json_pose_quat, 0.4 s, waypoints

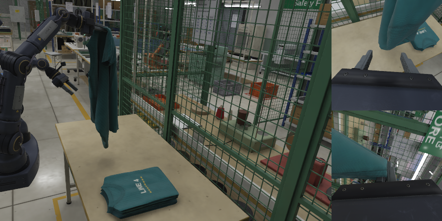R 550 10 812, 97 16 -21, 14 35 92, 3. L 394 170 434, 69 -32 -65, -42 -91 0, 71. Base. Camera 230 -1379 904, 43 83 -35, 90 -43 8
{"right": {"position": [0.550, 0.010, 0.812], "rotation": [0.482, 0.399, 0.667, 0.405], "gripper": 0.003}, "left": {"position": [0.394, 0.170, 0.434], "rotation": [0.090, 0.887, -0.194, 0.408], "gripper": 0.071}, "base": [0.000, 0.000, 0.000]}

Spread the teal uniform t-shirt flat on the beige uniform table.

{"right": {"position": [0.567, -0.014, 0.803], "rotation": [0.514, 0.448, 0.632, 0.369], "gripper": 0.002}, "left": {"position": [0.397, 0.097, 0.431], "rotation": [0.044, 0.900, -0.094, 0.422], "gripper": 0.069}}
